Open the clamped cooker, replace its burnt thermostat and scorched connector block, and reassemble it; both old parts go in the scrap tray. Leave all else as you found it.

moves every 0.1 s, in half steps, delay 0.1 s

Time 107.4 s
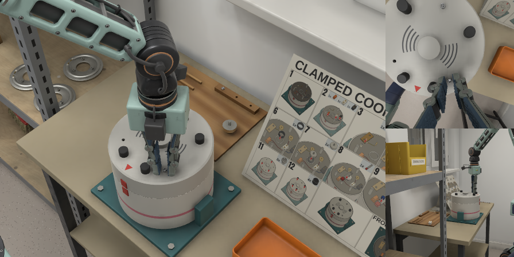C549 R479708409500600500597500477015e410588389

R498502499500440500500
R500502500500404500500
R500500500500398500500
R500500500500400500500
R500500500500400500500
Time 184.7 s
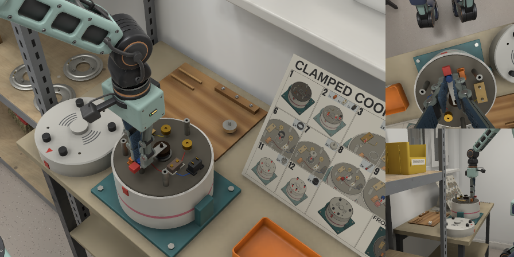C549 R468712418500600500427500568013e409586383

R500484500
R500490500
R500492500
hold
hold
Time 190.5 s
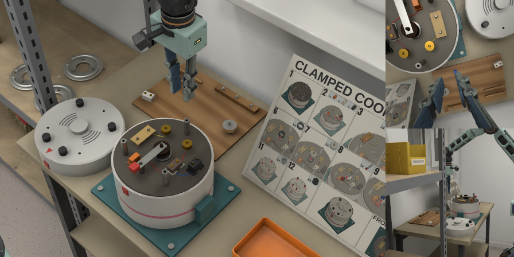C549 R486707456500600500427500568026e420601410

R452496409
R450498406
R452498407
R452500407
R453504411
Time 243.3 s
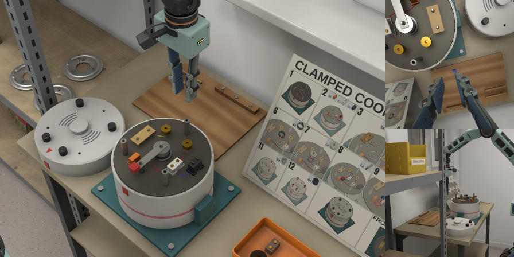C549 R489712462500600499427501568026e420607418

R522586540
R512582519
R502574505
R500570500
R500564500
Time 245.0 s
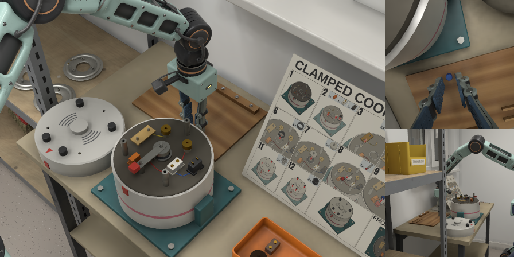C549 R493749469500600500427500569026e431628432

hold
R500504500
hold
R500500500500500500474
hold
hold
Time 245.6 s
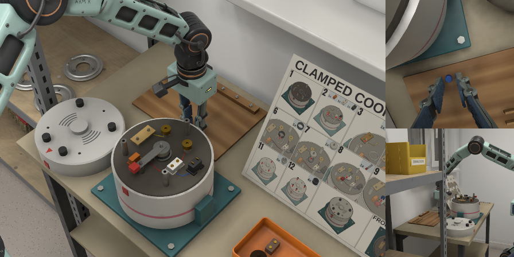C549 R493751469500600500427500569026e431630432

hold
hold
hold
hold
hold
R500496500
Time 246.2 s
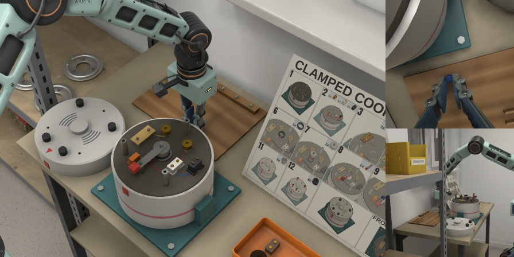C549 R493750469501600500427500569013e431630432

R500490500
R500478500
R501464498
R498432495
R495408490
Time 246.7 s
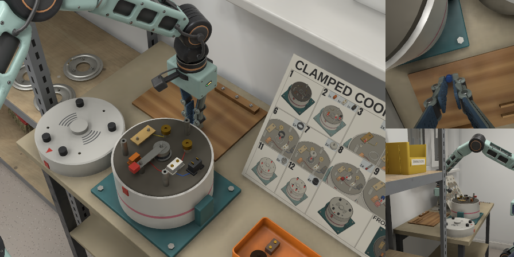C549 R493744469501600500427500569013e430627431

R490396480
R485398469e466438465
R481398464e463440459
R480404461e467444456
R480420459
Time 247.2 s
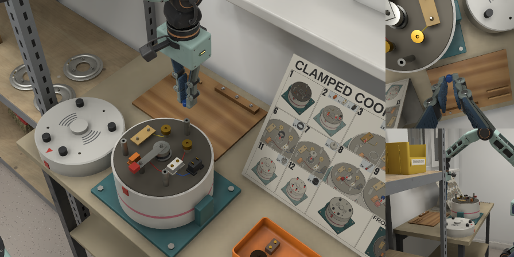C549 R489716461501600501427500569013e422610421

R478440454
R471470439
R462490421
R456498408
R452500402
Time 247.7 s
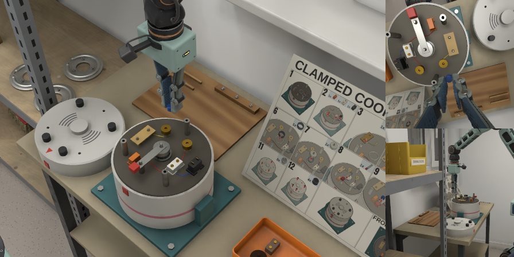C549 R481705444501600501427500569013e414596407

R452502402
R455506406
R462512421
R473518444
R485516469
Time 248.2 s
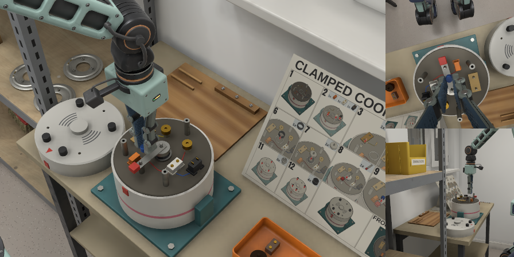C549 R469707420501600501427500569013e407586386

R495510490
hold
hold
hold
hold
R501504503
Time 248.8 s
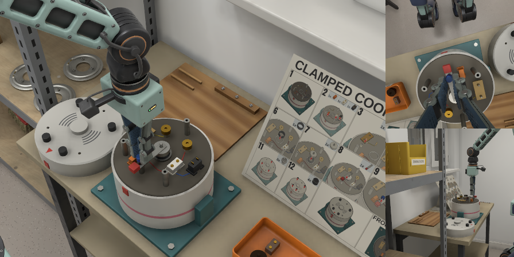C549 R468709417500600500427500569013e406586384

R501508503
R500510500
R500508500
R500508500
hold
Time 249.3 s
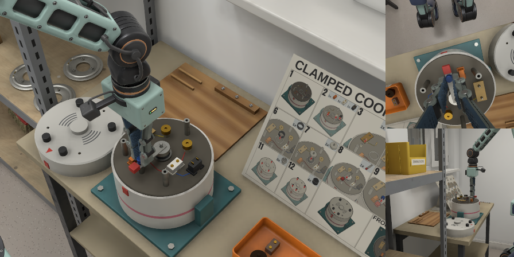C549 R468711418500600500427500569013e407586386

hold
hold
R502506501
R502510501
R500512500e499504515
R500518500e500506517
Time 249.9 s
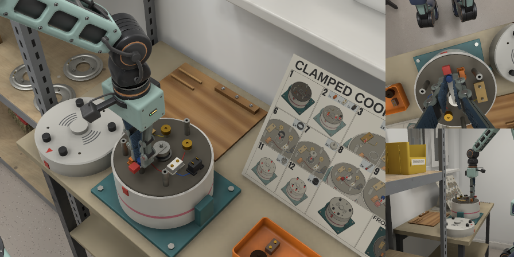C549 R468712418500600500427500569013e407586387

R500522500
R502524501
R502526501
hold
hold
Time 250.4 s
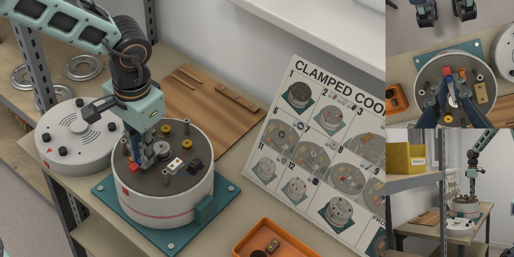C549 R468713418500600500427500569014e407587389

hold
R500514500
R500508500
R500502500
R500498500
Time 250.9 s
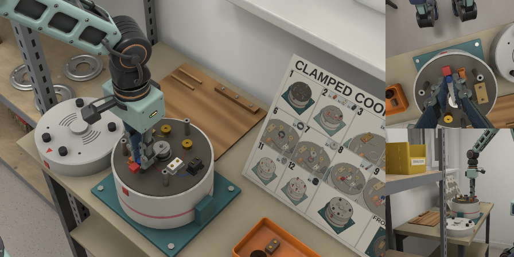C549 R468713418500600500427500569013e407587388

R500496500
hold
hold
R500496500500500500513
hold
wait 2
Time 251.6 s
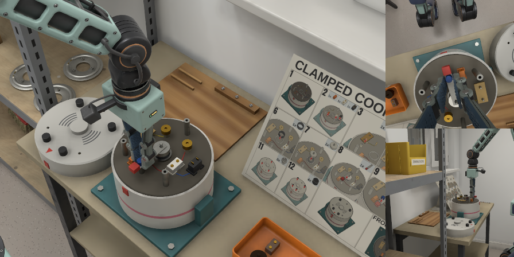C549 R468712418500600500427500569021e407587387

hold
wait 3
R500496500
R500492500
R499484504
R492478512500500500528
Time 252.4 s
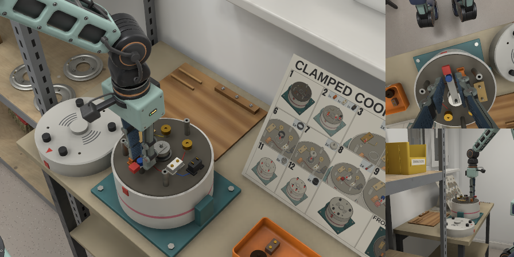C549 R468711418500600500427500569026e407586387

R468476535
R448478558
R436486573
R433498576
R433510576
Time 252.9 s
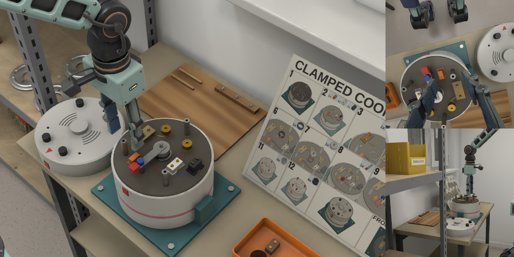C549 R458706429501600500427501569054e402585384

R434522574
R435536575e479518554
R442546569e476522562
R444560563
R450566559
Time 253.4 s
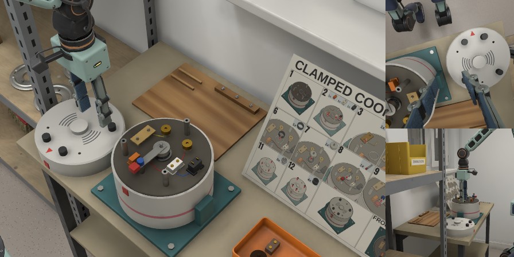C549 R440713450501600499427501569054e397589396

R454570554
R458568547
R468562535
R479548524
R489528513
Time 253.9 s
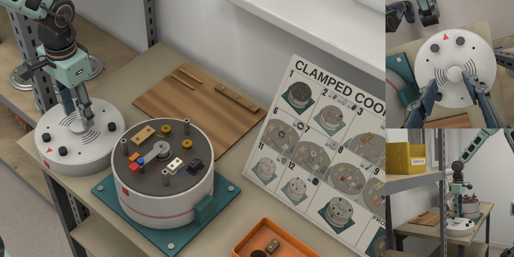C549 R428732463501600499427501569054e393599413

R497510503502502501500
R501502498
hold
hold
hold
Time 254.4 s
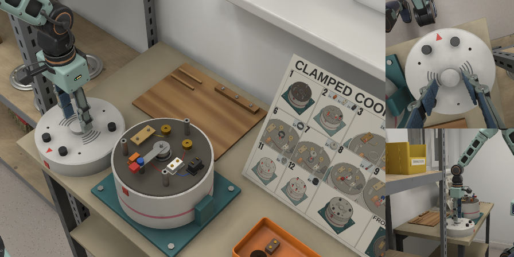C549 R426736465500600500428500569054e393601416

R499504502
R499510502500498500500
R502516501
R502518501
R500518500
R498514499
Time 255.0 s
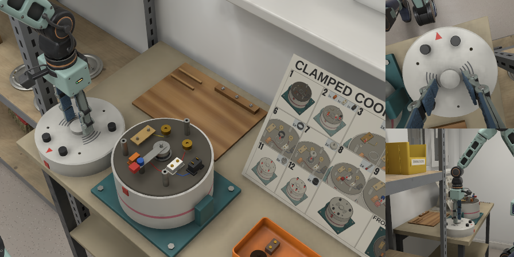C549 R427739465500600500427500569054e394602418

R500508500
hold
hold
R500500500500500500460
R500500500500500500460
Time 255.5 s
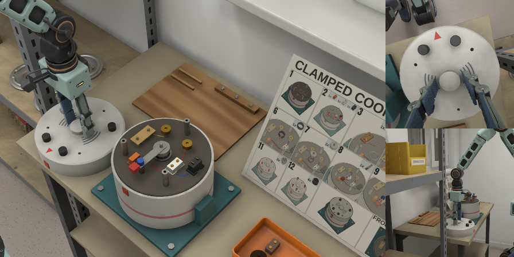C549 R426741465500600500427500569054e394603419

R500500500500500500460
R500500500500500500460
R500500500500500500490
R500500500500500500490
R500500500500500500490
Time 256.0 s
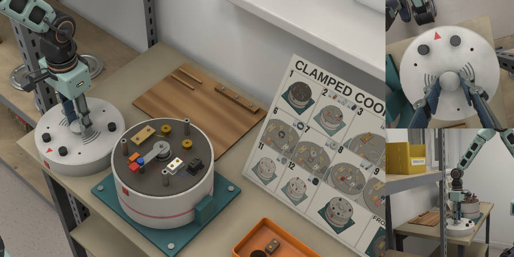C549 R426741465500600500427500569041e394603419

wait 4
R500488500
R500472500
R500460500
R500452500
R500442500
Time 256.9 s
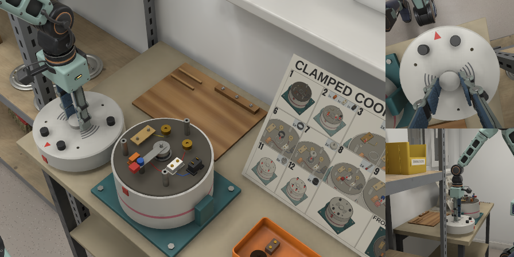C549 R426734465500600500427500569041e394600416

R500432500e488476462
R506424496
R512418491
R522408485
R532404475
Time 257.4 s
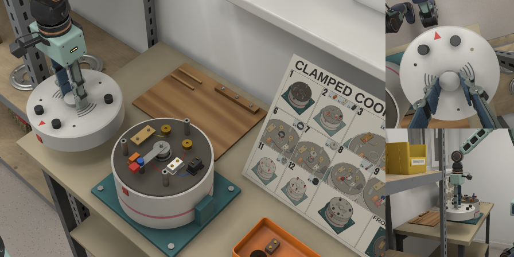C549 R428714464500600500427500569041e392593404

R547410464
R560426456
R572448447
R583470438
R587488435
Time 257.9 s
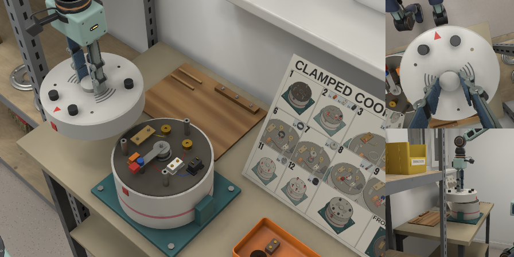C549 R444694452500600500427500569041e397586388

R587496435
R587500435e515502505
R587504433
R586512437
R577524444
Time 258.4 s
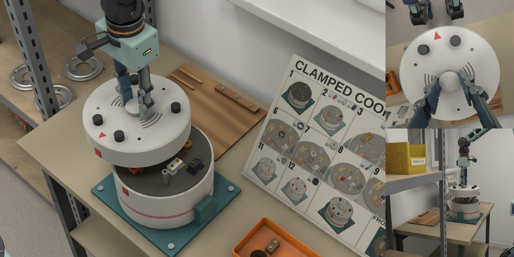C549 R468694434499600500427499569041e403586387

R546542465499498497500
R517550487
R503540499
R500526500
R500516500
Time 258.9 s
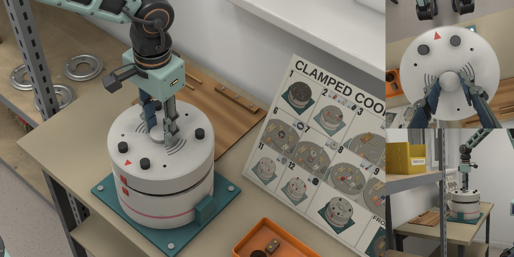C549 R477705427501600500427501568041e409589394

R500514500
R500508500
hold
hold
hold
R500500500
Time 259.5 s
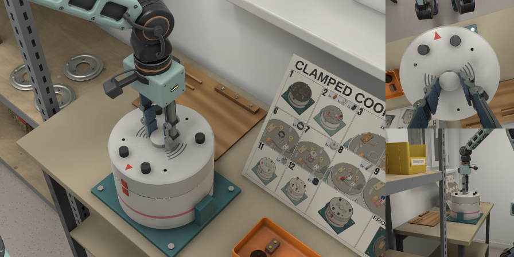C549 R477707427501600500427500568041e410590395

R500502500
R500504500
R500504500
hold
hold
R499504502500500500513
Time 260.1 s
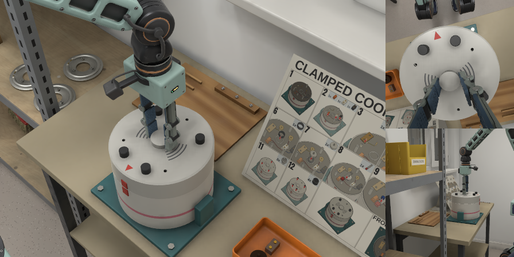C549 R477708427500600500427500568041e410590396

hold
hold
R500502500
hold
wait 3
R500498500
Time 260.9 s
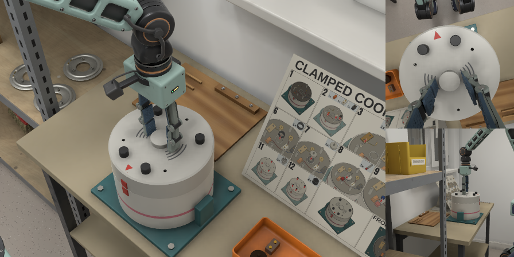C549 R477708427500600500427500568053e410590396

R500492500
R500480500
R503470503501500498461
R517472519503500497500
R532480537503500497500
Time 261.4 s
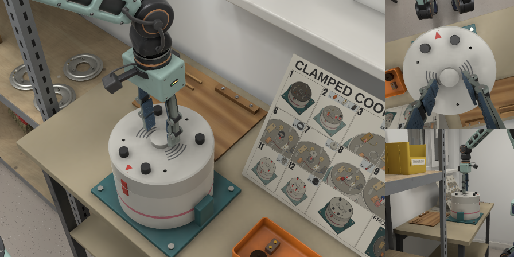C549 R478703428501600501427500568051e409589393

R550490558503500497500
R564494576503500497500e532538566
R571498582503500497500e539548571
R568500579503500497500e541548559
R557498567506500496500
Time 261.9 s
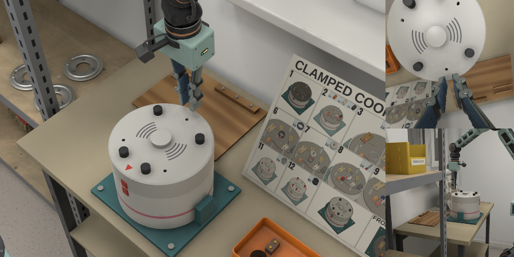C549 R493701446504600503427500568015e416597406

R543502551506500496500
R538518543506500496500
R538540543506500496500
R542558549506500496500
R546568555504500495500
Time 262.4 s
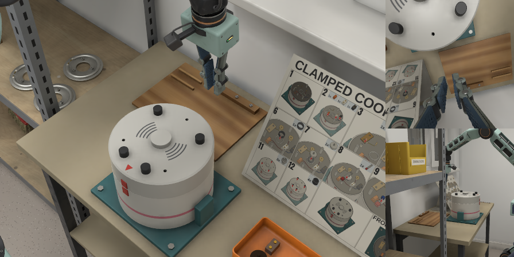C549 R505707461507600507427500568015e426608416

R548574557504500495500
R550576558506500496500
R551576558506502496500
R551576558506502496500
R548576555504500495500
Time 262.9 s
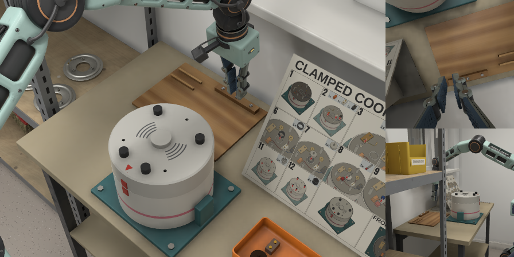C549 R519727476509599510427500569015e439628426

R545574552504500495500
R534564542506500496500
R524552528506500496500
R514528514504500495500
R506514506
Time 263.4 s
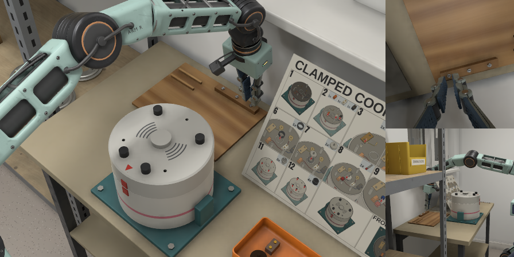C549 R528744487512598513427500569015e450650429

hold
R500500500
hold
hold
R501506503500498500500
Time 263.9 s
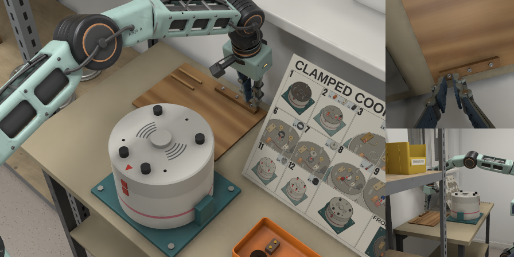C549 R529745488513598514427500569015e451651430

R501510503499496502500
R502514501499496502500
R503512499499498502500
R500508500
hold
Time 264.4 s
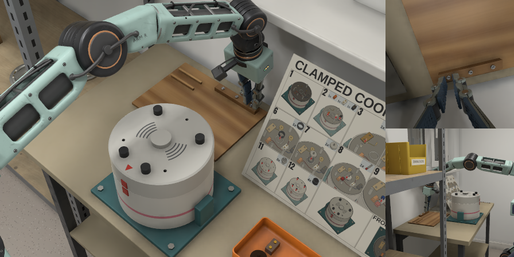C549 R529748488512598513425500567015e452655429

hold
R500502500500500500485
hold
hold
hold
hold
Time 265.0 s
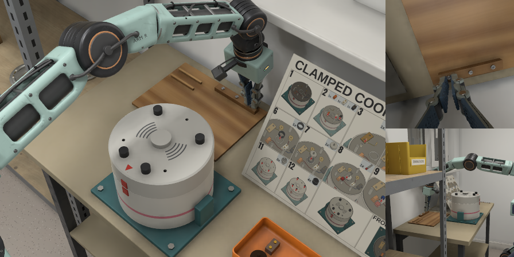C549 R529748488512598513425500567008e452655429

hold
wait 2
R500492500
R500482500500496500500
R496470494500472500500e497478497
R490460486498446499500
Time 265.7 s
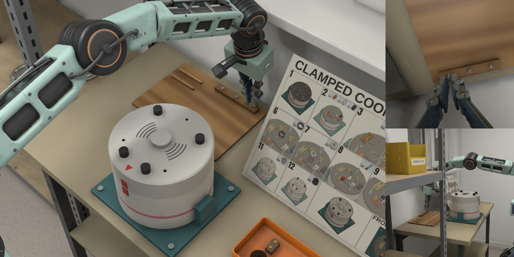C549 R529745488511598514423500564008e452654429

R475442470500426500500
R460430452499416502500
R450422442499408502500
R449426440497408501500
R447430439497408501500
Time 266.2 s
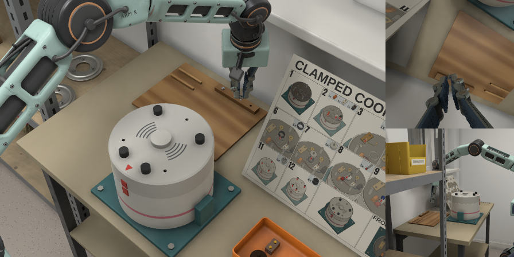C549 R519728476499598518400501493008e450633421

R447428439497408501500
R448426437499408502500e481438457
R448428437499408502500
R447432435497408501500
R447436433497408501500
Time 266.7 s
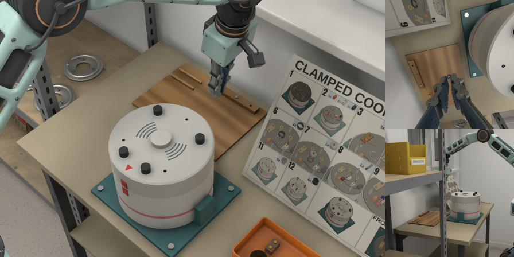C549 R505708460487598511441501419008e445613408

R447452433497406501500
R449476435497410501500
R453502441497412501500
R460516450497416501500
R478516471497450501500
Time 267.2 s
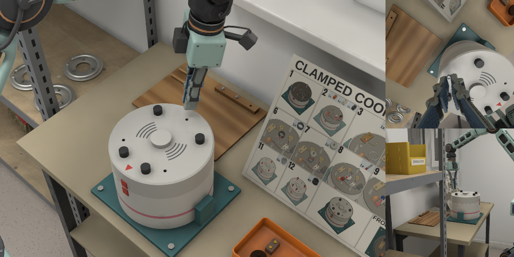C549 R491701442483599497524501403008e437600397

R493510489499484502500
R500504500500498500500
hold
hold
hold
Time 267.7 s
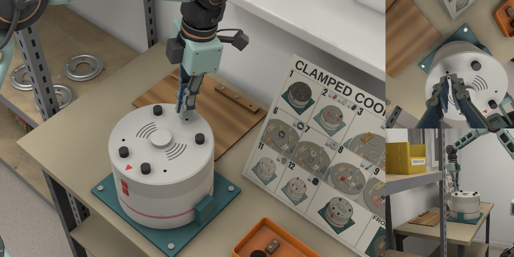C549 R489703440484598493538500407008e436599395

R499504502
R499508504
R499512504
R499512502e499504510
R498512499
R498510499
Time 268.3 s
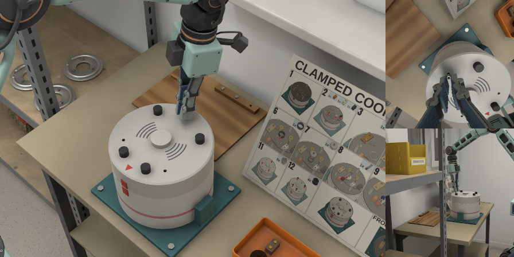C549 R489705441484598494537500407008e436600397

R500510500
R501508503
R500504500
R500502500
hold
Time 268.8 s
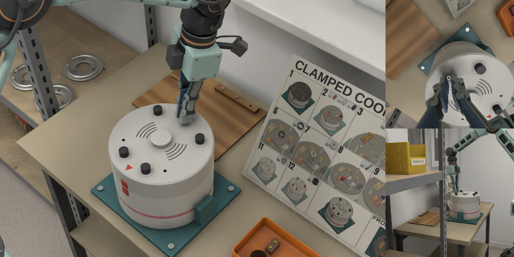C549 R488707441484598494537500407008e437601397

hold
R500502500500500500510
R500502500500500500507
hold
hold
R502500501502500494500
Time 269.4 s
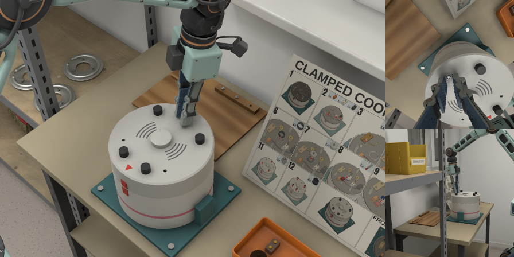C549 R488708441484598493537500407015e437601397

R504500501507500487500
R502500501509500482500
R504500501507500479500
R502502501506500483500
hold
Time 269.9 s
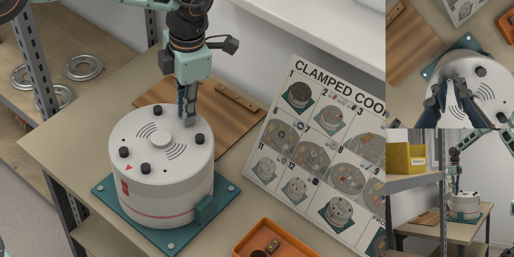C549 R489708441498600499537500407015e431596394

R502500501
hold
hold
hold
R502500501500506500485
R502500501500544500500
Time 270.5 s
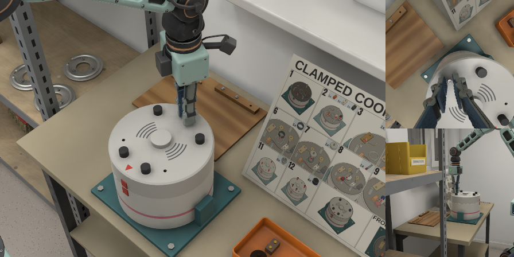C549 R489708441499600500537500407015e430595393

R502500501500586500500
R500500500500606500500
R500500500500608500500
R500500500500608500500e481504523
R501500503500608500500
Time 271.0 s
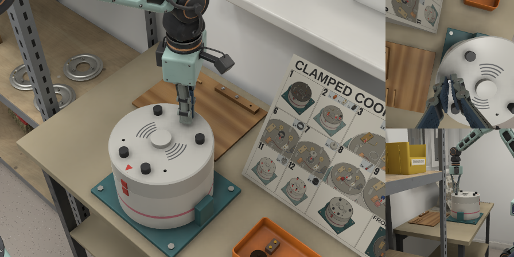C549 R490708441499600500465500406007e428595396

R501500503498608499500
R501500503500610500500
R501500503501608498500
R501500503501606498500
R503500503500606500500e482508526
